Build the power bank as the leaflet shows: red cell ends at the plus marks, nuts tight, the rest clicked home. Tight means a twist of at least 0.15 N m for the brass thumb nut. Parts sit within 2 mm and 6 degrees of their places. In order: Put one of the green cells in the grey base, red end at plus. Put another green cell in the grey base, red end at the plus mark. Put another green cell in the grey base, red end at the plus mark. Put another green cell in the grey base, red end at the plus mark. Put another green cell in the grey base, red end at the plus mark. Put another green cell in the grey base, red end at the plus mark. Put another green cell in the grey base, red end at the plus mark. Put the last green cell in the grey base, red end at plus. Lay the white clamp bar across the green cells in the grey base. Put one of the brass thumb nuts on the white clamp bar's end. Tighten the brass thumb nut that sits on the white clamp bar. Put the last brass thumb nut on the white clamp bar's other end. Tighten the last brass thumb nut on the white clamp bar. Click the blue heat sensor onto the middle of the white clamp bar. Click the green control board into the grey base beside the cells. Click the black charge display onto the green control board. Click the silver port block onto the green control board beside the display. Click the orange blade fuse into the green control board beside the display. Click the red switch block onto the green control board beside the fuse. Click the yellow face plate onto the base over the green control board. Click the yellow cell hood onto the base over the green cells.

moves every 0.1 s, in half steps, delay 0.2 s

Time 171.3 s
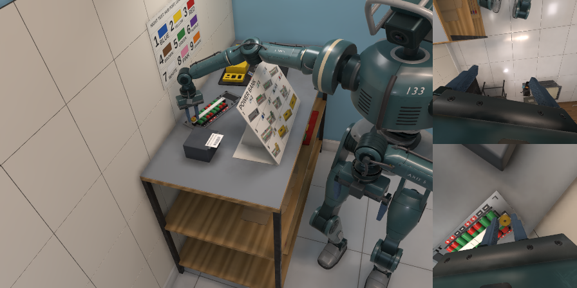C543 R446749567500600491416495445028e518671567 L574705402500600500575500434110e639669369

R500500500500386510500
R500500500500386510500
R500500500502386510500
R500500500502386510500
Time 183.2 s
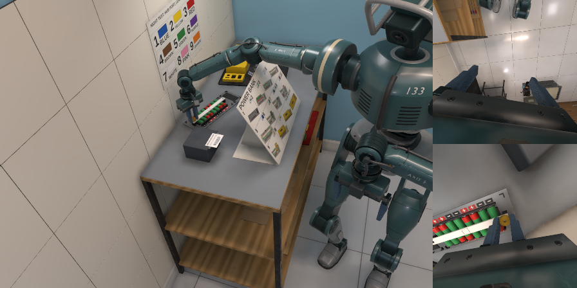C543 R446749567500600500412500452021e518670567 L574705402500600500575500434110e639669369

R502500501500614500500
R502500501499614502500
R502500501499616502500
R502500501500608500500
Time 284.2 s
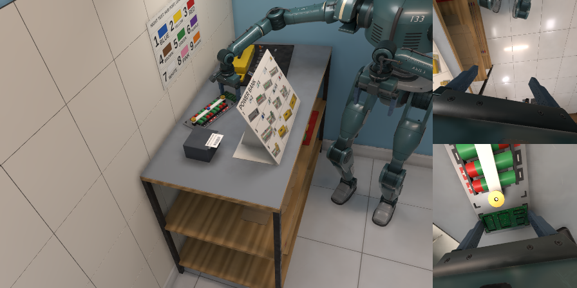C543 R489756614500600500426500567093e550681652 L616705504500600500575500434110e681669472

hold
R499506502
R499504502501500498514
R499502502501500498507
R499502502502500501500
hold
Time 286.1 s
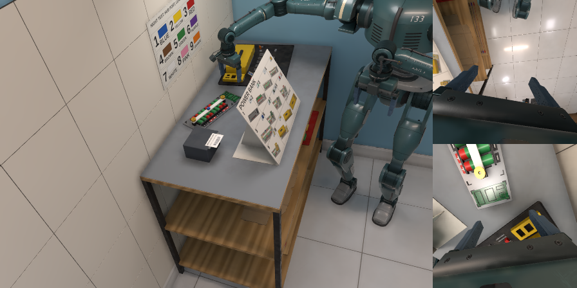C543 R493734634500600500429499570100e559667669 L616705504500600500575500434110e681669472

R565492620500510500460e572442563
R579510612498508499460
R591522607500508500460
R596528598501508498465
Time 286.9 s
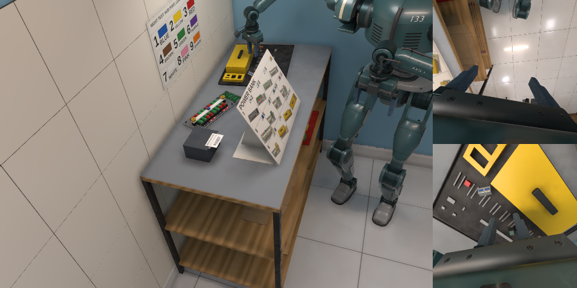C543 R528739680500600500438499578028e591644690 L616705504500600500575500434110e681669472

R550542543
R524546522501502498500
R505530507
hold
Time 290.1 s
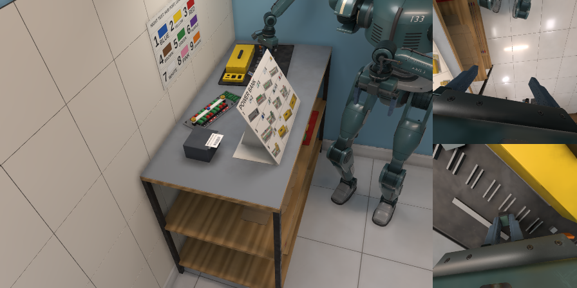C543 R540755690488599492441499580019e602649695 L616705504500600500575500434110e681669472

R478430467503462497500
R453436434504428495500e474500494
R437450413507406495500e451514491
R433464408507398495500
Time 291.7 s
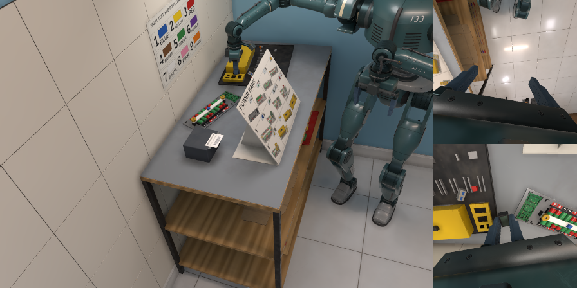C543 R496734628494600499507500400019e560665671 L616705504500600500575500434110e681669472

R465538441497406507500
R472544452497422507500
R484550472496450505500
R493550489e491512482
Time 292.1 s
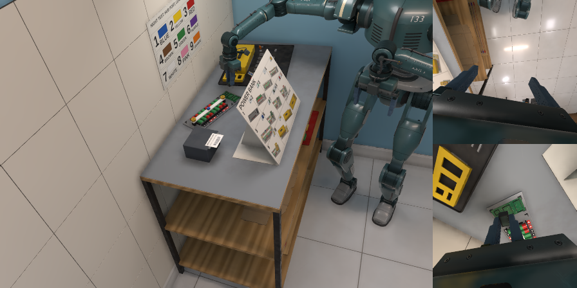C543 R489742615491599492568500427019e554672662 L616705504500600500575500434110e681669472

R498532499e496502492
hold
hold
R502500501500498500500
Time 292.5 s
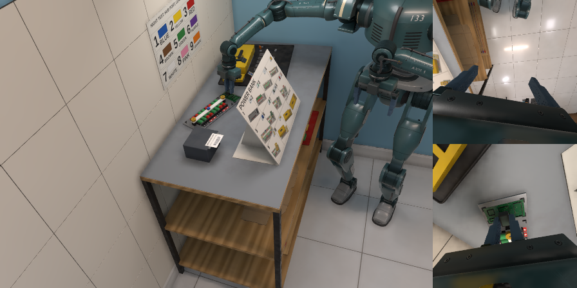C543 R488749614491599490574500433019e553673660 L615705504500600500575500434110e681668472

hold
hold
R500502500
R500508500499500502500
R500512500
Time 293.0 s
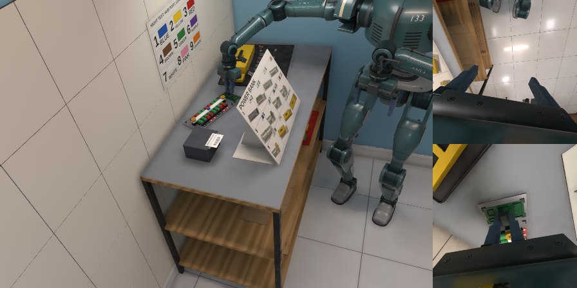C543 R488749614491599490575500433019e553673660 L616705504500600500575500434110e681668472

R502514501
R500512500
R500510500
R500506500
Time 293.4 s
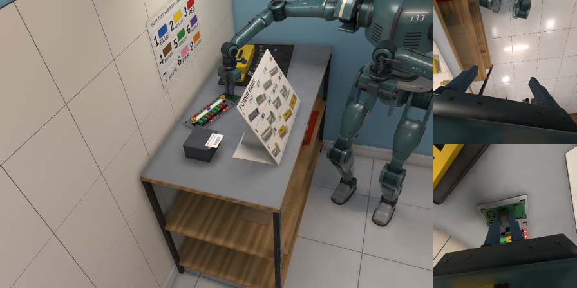C543 R489751614491599489575500433019e553674660 L616705504500600500575500434110e681668472

R500506500
R500506500
R500506500
R499506502
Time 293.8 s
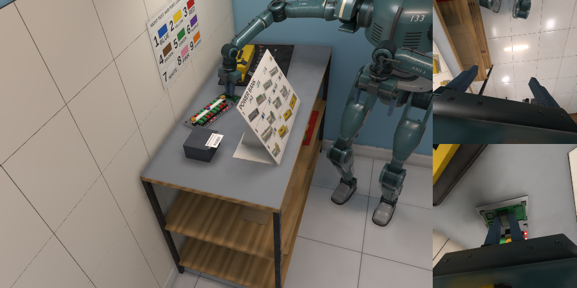C543 R489753614491599489575500433019e553674660 L616705504500600500575500434110e681668472

R499508502
hold
hold
hold
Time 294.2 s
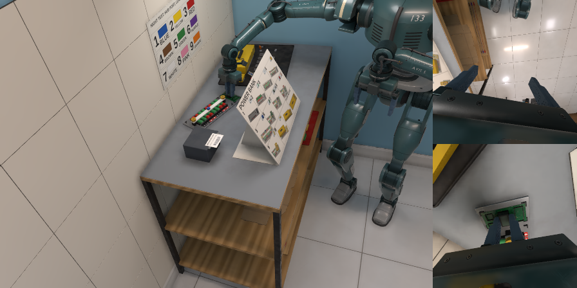C543 R489753614491599489575499433019e553675659 L616705504500600500575500434110e681668472

R500504500502500501514
R500502500502500501507
hold
hold
R499494502
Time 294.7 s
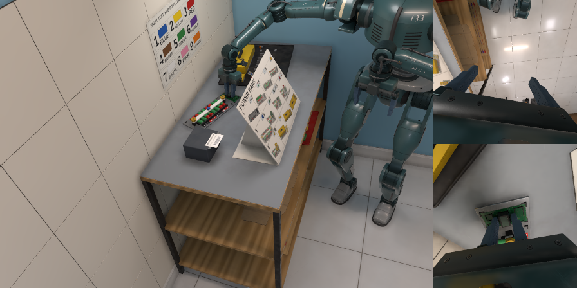C543 R489753614491599490575500433026e553675659 L615705504500600500575500434110e681669472

R499470502
R499444504502506501500
R503432528509536505500
R507436555519570508500
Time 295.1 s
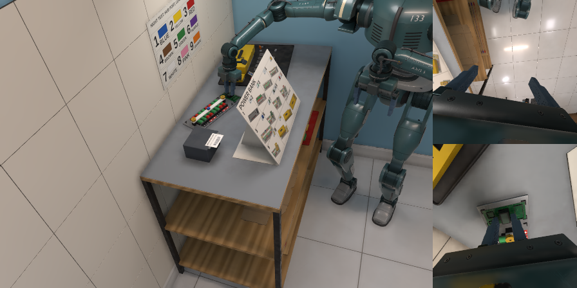C543 R488747614490599490573501432026e554673661 L615705504500600500575500434110e681668472

R518452579528592507500
R531472586532598502503
R544488589532602498500
R555498588532604492495
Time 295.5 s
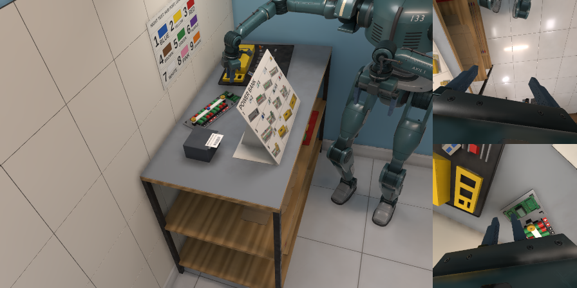C543 R492737629487598516522519404029e557668667 L616705504500600500575500434110e681668472

R560508579530604485500
R560518566526600480500
R557526554522592479500
R552530544516580480500
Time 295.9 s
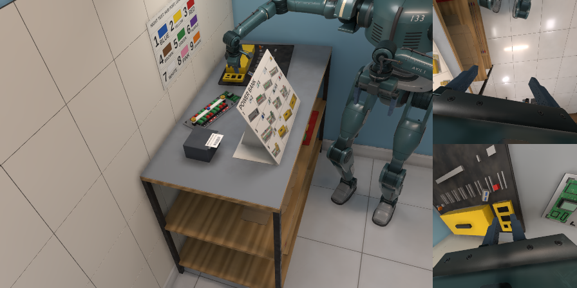C543 R504738646517592537455540420024e556669666 L616705504500600500575500434110e681668472

R542534534510554485500
R532538524505528491500
R518526512503512497500
hold
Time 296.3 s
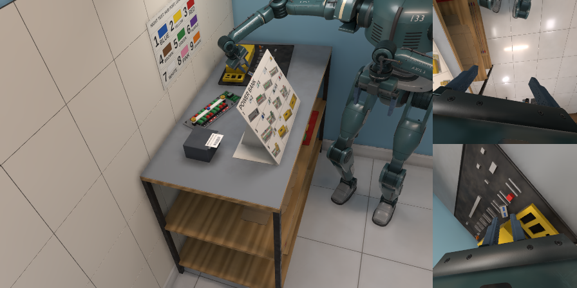C543 R513745654542585532432552449024e555672664 L616705504500600500575500434110e681668472

R500500500
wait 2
R500504503
R502510507498500499500
R507518511
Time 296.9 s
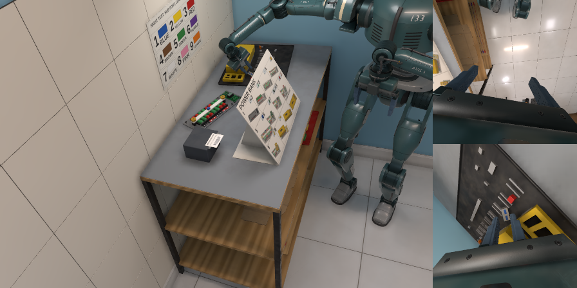C543 R514746654542585531431553450024e555672664 L616705504500600500575500434110e681668472

R511524512
R511522509
R508516506
R506512502
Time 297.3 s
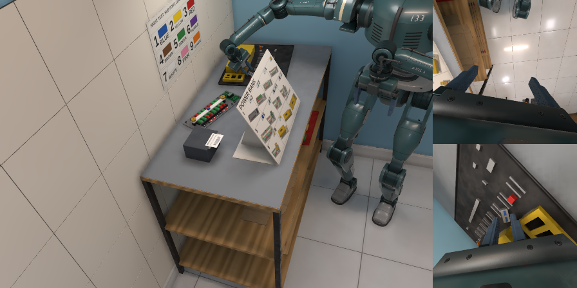C543 R516751657543585531432553450024e556673665 L616705504500600500575500434110e681668472

R505508504
R503506503
R503506503
hold
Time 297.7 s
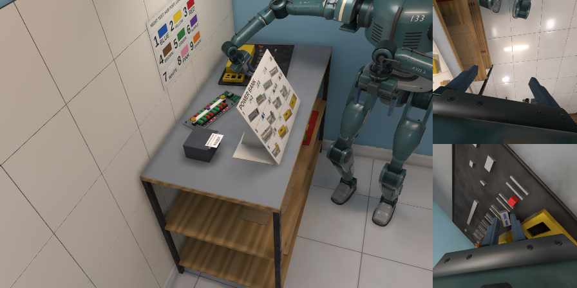C543 R517753657543585531432553450024e556673665 L616705504500600500575500434110e681668472

hold
hold
R500500500500500500485
hold
hold
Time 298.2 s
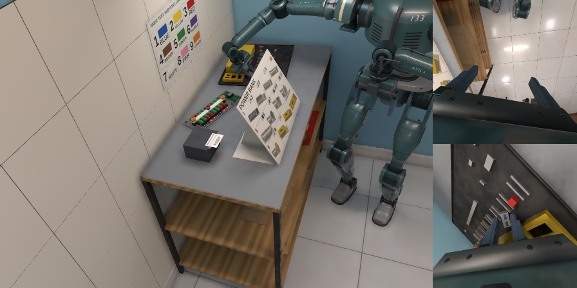C543 R517754658543585531432553450024e556673665 L616705504500600500575500434110e681668472

hold
hold
hold
R500500500500500500504
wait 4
R500474500
R497446497499498502500
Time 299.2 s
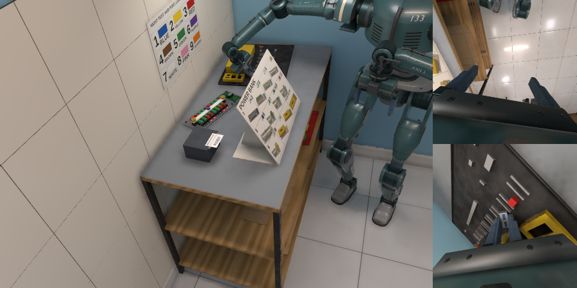C543 R517754658543585531432553450015e556673665 L616705504500600500575500434110e681668472

R490420490496484505500
R482414475494466508500
R466432450487440513500
R452460423480418515500
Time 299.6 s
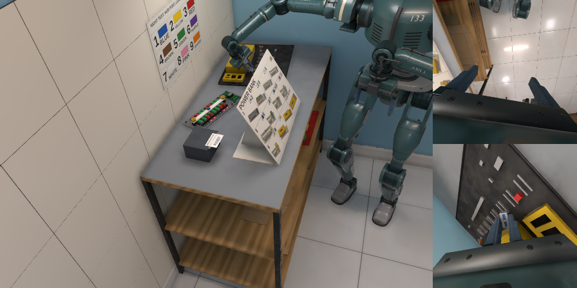C543 R516741656538587532435550443015e559667669 L616705504500600500575500434110e681668472

R447482400476410511500
R448492383472408509500
R452500381471406505500
R459508392469406500500
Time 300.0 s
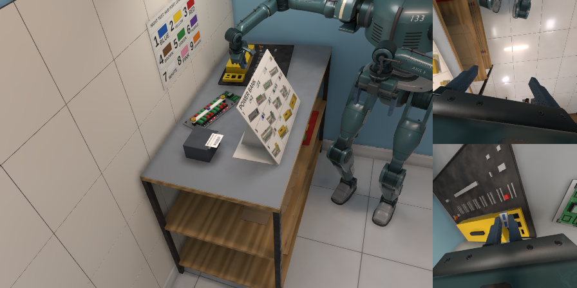C543 R506733639510594532476534409015e557668667 L616705504500600500575500434110e681668472

R466518408468406495500
R471526428472410490500
R477538443478418490500
R484546456483434489500
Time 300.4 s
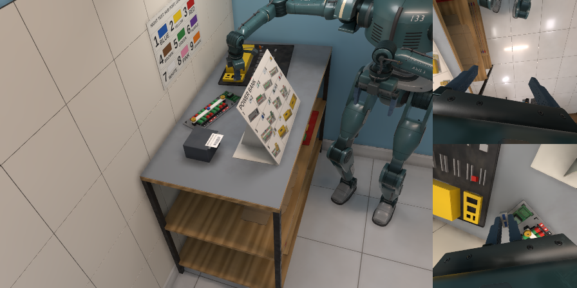C543 R498735617496599511542512410015e554672661 L616705504500600500575500434110e681668472

R492550475491460492500e489516476
R496548492497484497500
R498530499
R502512501
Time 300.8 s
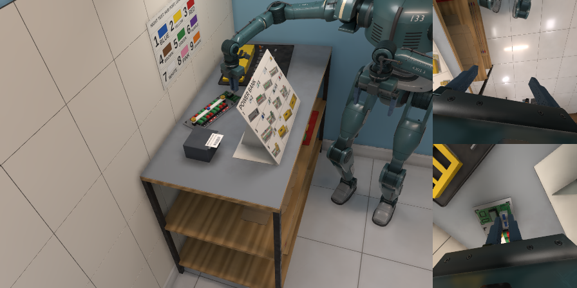C543 R495745609500600500574500433015e551676656 L615705504500600500575500434110e681669472

hold
hold
R499504502505500497500
R500508500509500492500
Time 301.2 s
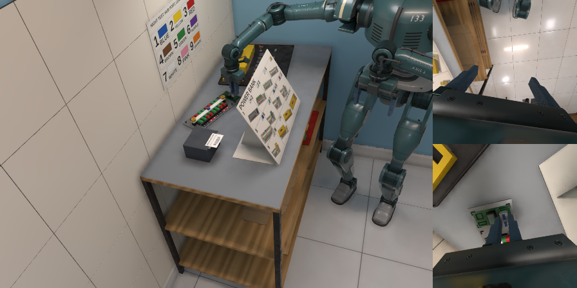C543 R495748609500600500575500433015e551677656 L616705504500600500575500434110e681669472

R501512498508500493500
R500514500
R500512500
R500508500
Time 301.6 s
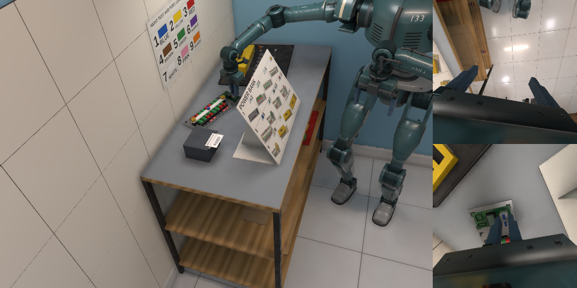C543 R495749609504600505574500433015e550679652 L615705504500600500575500434110e681669472

R500506500
R500506500
R500506500
R500506500
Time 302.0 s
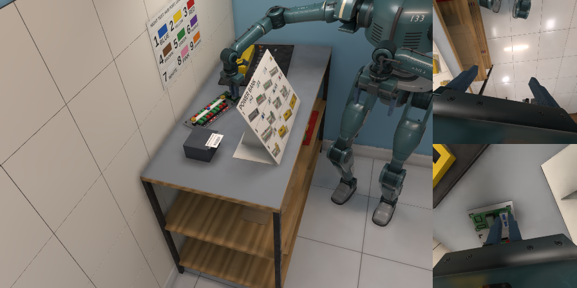C543 R495751609504600505575501433015e550679652 L616705504500600500575500434110e681669472

R500506500
R500506500
R500506500
hold
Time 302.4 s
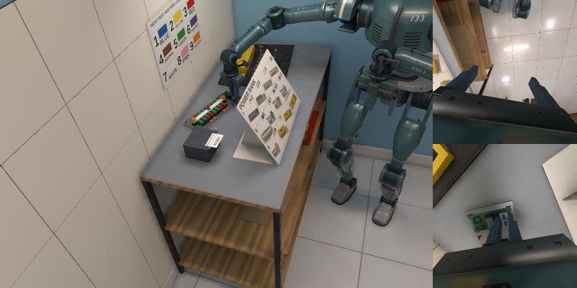C543 R495752609503600505574501433015e550680652 L616705504500600500575500434110e681669472

hold
R500504500
R500502500500500500514
R500502500500500500504
R500496500
R500470500
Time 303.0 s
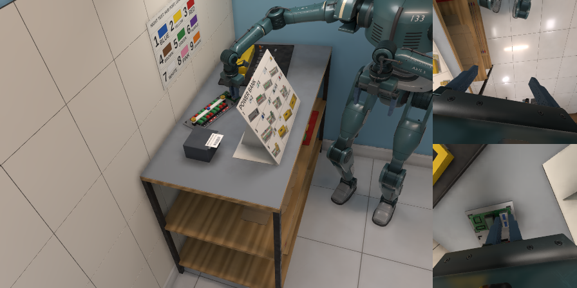C543 R495753609503600505575501433023e550680652 L616705504500600500575500434110e681669472

R502444507500506500500
R515438545500534500500
R529448588497562500500
R538462615497578500500
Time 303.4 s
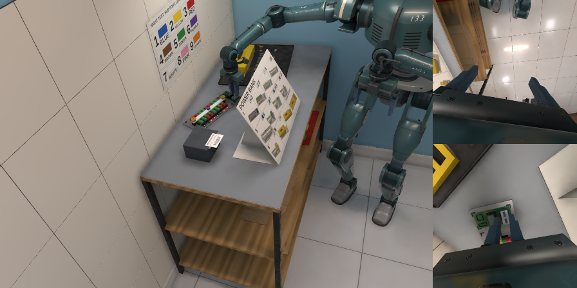C543 R495745610503600505571501430019e552676657 L616705504500600500575500434110e681669472

R542472626499584502495
R542478629499578502500
R541482631499566502500
R541484631499552502500e567440551
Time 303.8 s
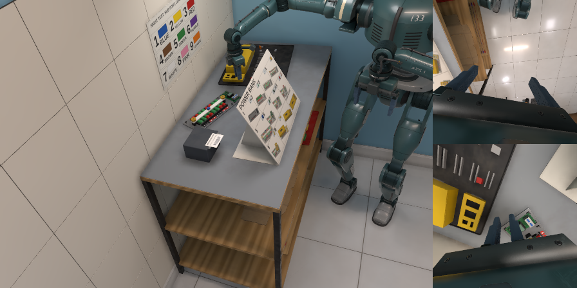C543 R503737635504600502522501402014e564660675 L616705504500600500575500434110e681669472

R541486631500542500500
R541486631500532500500
R543488635502528501500
R541492634502530501500
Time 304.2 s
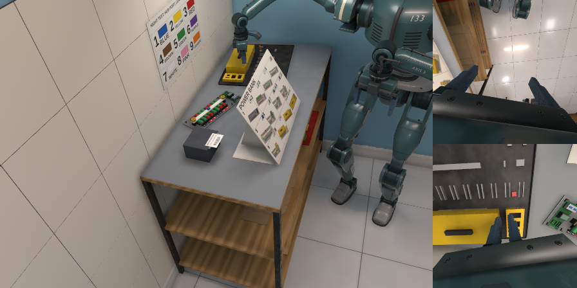C543 R512734663503600499485500401014e578648684 L616705504500600500575500434110e681668472

R543498632500536500500
R544504630502546501500
R547510630502558501500
R549520627502570501500
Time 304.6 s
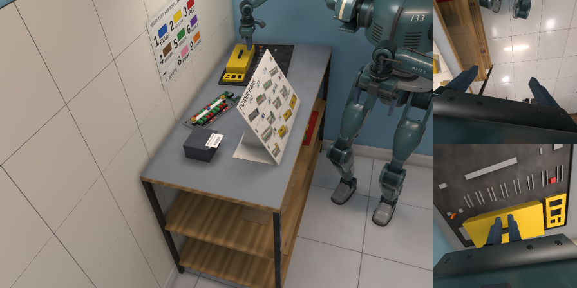C543 R521733692502600499461500408014e588644689 L616705504500600500575500434110e681668472

R549528624503580503500
R543536606503574503500
R535542587502562501500
R520550552502538501500
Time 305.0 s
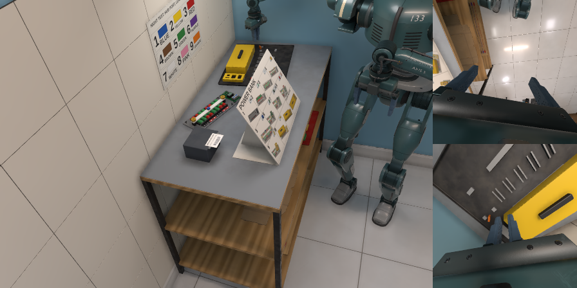C543 R531738718501600499420500441014e591648692 L616705504500600500575500434110e681668472

R506550518
R500532500
R500510500501500498500
hold
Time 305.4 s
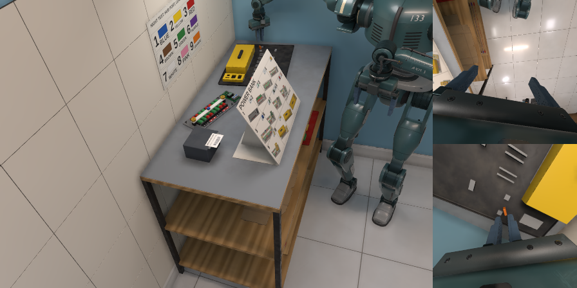C543 R535748727500600499408499461014e589655692 L616705504500600500575500434110e681668472

hold
R500510497
R499520494
R500524497
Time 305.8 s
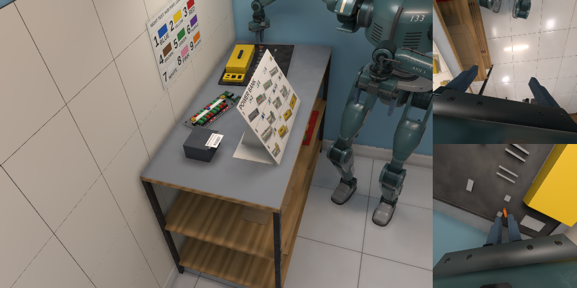C543 R535749727500600500408500461014e589656692 L616705504500600500575500434110e681668472

R498524499
R500518500
R500512500
R500508500
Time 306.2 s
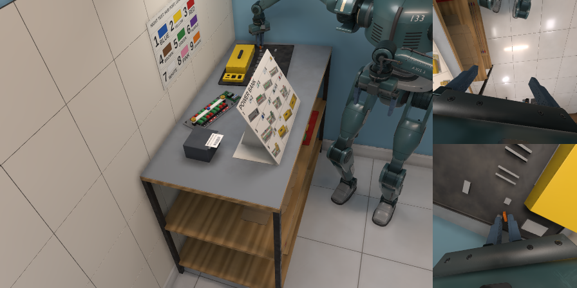C543 R535754727500600500408500461014e588659692 L616705504500600500575500434110e681668472

R500508500
hold
hold
hold
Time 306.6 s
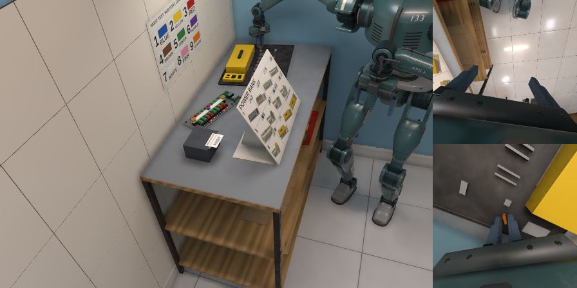C543 R535756727500600500408500461014e587660692 L616705504500600500575500434110e681668472

R500500500500500500486
hold
hold
hold
hold
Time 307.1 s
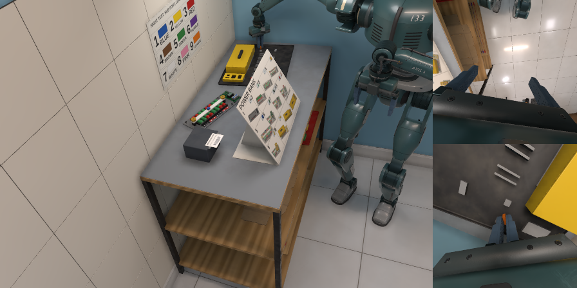C543 R535756727500600500408500461005e587660692 L616705504500600500575500434110e681668472

hold
R500484500
R500458500
R495436481
R483426448500496500500
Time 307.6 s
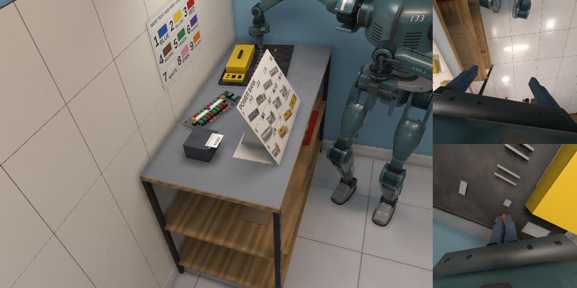C543 R535753727500600500408500461005e588657692 L615705504500600500575500434110e681668472

R469436414500492500500
R461456389500488500500
R452472374500488500500
R449480372497488500500
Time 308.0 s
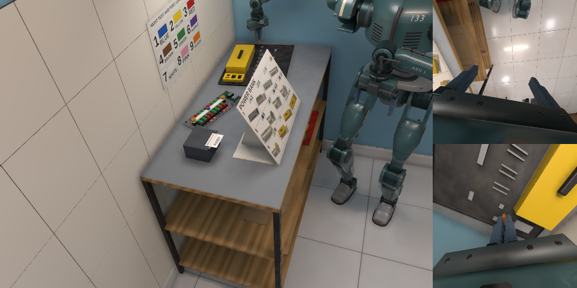C543 R531739714500600501410500457005e590644690 L616705504500600500575500434110e681668472

R447486372497488500500
R444492372498490499500
R439498371500490500500
R438502376499490502500
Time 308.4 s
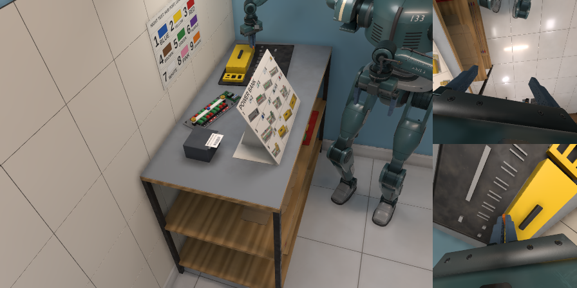C543 R520735687500600500414500449005e583641685 L616705504500600500575500434110e681668472

R437504377499490502500
R436506379500490500500
R433510379498490499500
R433512379498490499500
